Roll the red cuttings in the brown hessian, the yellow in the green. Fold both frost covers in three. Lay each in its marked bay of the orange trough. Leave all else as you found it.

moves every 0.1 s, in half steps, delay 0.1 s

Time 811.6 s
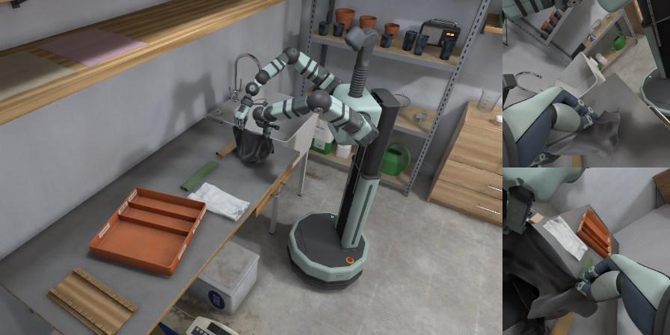C539 R498741632501600501442501418000t515536602i518545606m503539605r490538602e559669700 L528737613500600500468500405000t508463603i517462604m501455606r490463601e576662560

R508442509 L506444509
R508442509m501491494 L507444507
R507442507 L507444507
R507442504 L506444506
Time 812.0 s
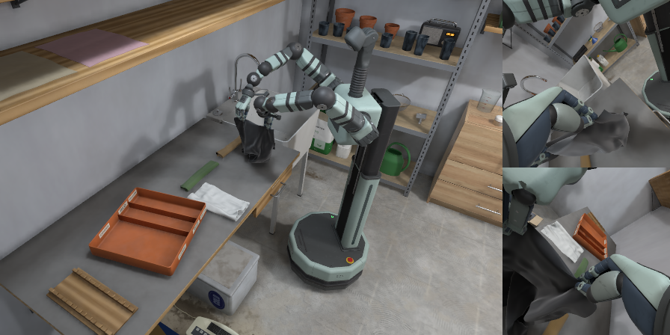C539 R499729634501600501442501418000t515536602i518545606m503539605r490538602e563663701 L529725615500600500468500405000t508463603i517462604m501455606r490463601e579658560

R507444504e510488496 L506444506
R506446503 L504446504
R504448504 L504448504499500501500
R506456503 L503456503
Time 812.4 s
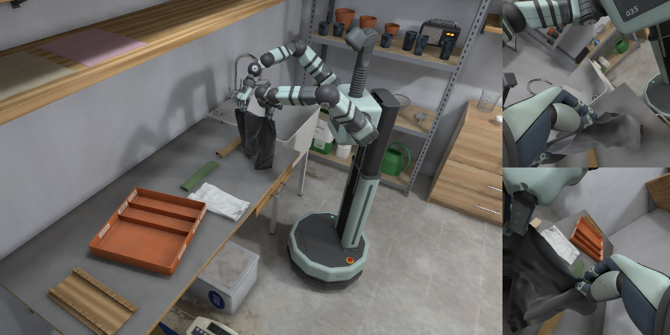C539 R499717635501600501442501418000t515536602i518545606m504539604r490538602e567659701 L530713617500600500468501405000t508463603i517462604m501455606r490463601e582656559

R504468501 L504468501
R503482500 L503482500
hold
R503498500
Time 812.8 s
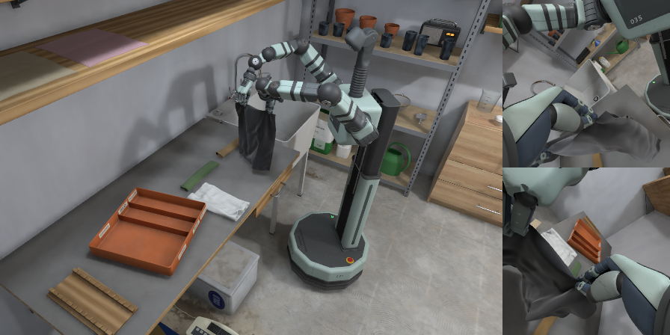C539 R500710635501600501442501418000t515536602i518545606m504539604r490538602e569657700 L530706617500600500468500405000t508463603i517462604m501455606r490463601e583654560

hold
hold
hold
L504498501
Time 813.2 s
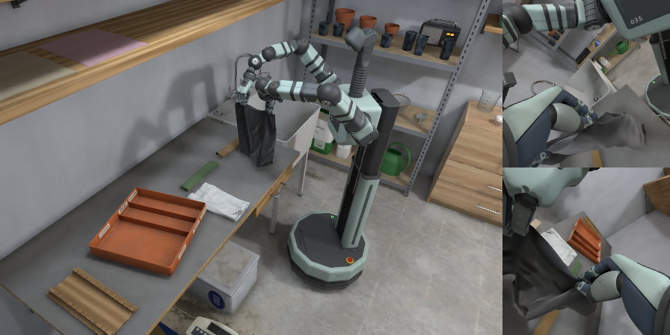C539 R500710636501600501442501418000t515536602i518545606m504539604r490538602e569657700 L530706617500600500468500405000t508463603i517462604m501455606r490463601e583654560

L506498503
hold
hold
hold
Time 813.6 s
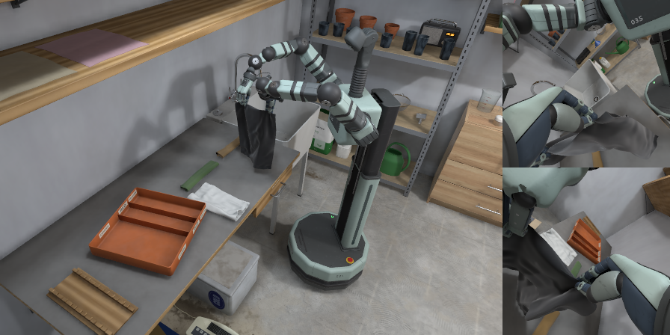C539 R500710636501600501442501418000t515536602i518545606m504539604r490538602e569657700 L530706618500600500468500405000t508463603i517462604m501455606r490463601e583654560

hold
hold
hold
hold
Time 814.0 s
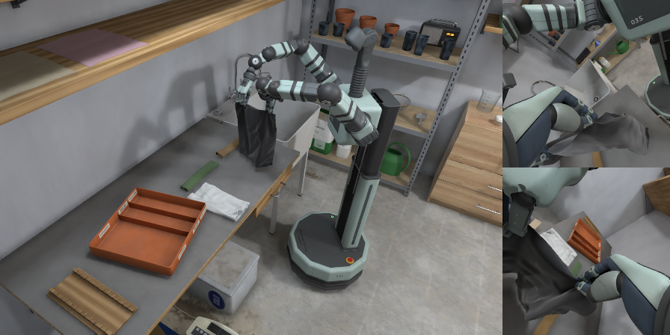C539 R500710636501600501442501418000t515536602i518545606m504539604r490538602e569657700 L530706618500600500468500405000t508463603i517462604m501455606r490463601e583654560

hold
hold
hold
hold
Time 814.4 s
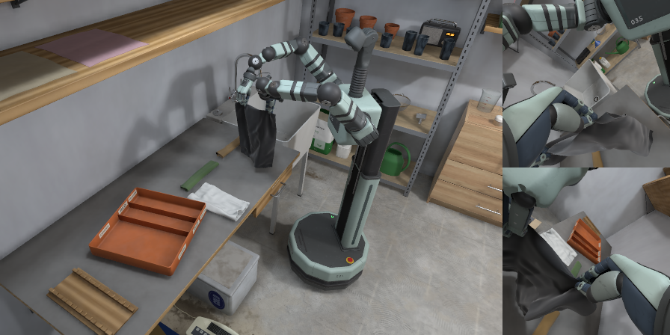C539 R500710636501600501442501418000t515536602i518545606m504539604r490538602e569657700 L530706618500600500468500405000t508463603i517462604m501455606r490463601e583654560

hold
hold
hold
hold
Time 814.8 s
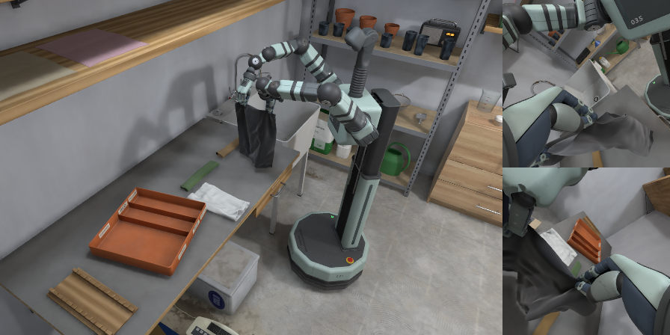C539 R500710636501600501442501418000t515536602i518545606m504539604r490538602e569657700 L530706618500600500468500405000t508463603i517462604m501455606r490463601e583654560

hold
hold
hold
hold
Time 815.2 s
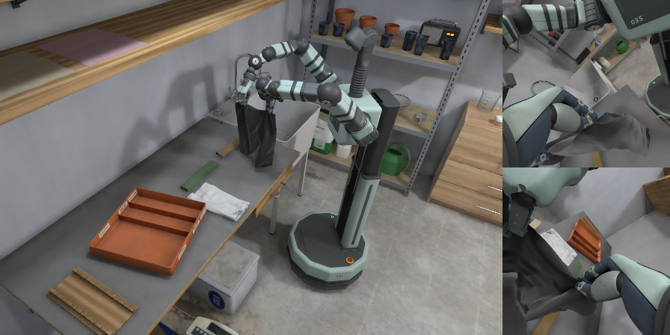C539 R500710636501600501442501418000t515536602i518545606m504539604r490538602e569657700 L530706618500600500468500405000t508463603i517462604m501455606r490463601e583654560

hold
hold
hold
hold
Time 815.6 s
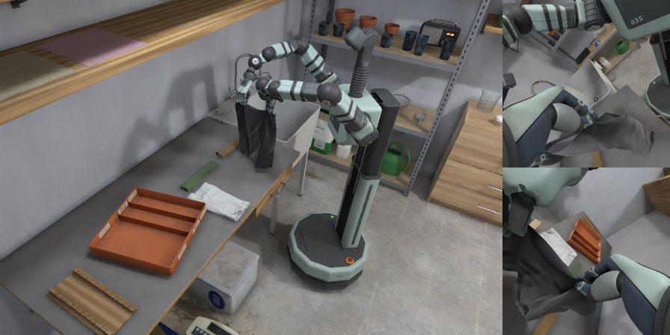C539 R500710636501600501442501418000t515536602i518545606m504539604r490538602e569657700 L530706618500600500468500405000t508463603i517462604m501455606r490463601e583654560

hold
hold
hold
hold
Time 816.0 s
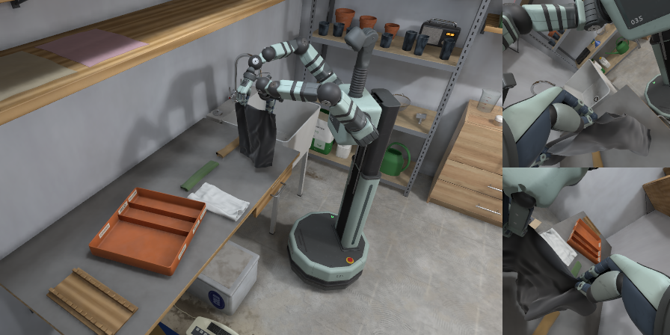C539 R500710636501600501442501418000t515536602i518545606m504539604r490538602e569657700 L530706618500600500468500405000t508463603i517462604m501455606r490463601e583654560

hold
hold
hold
hold
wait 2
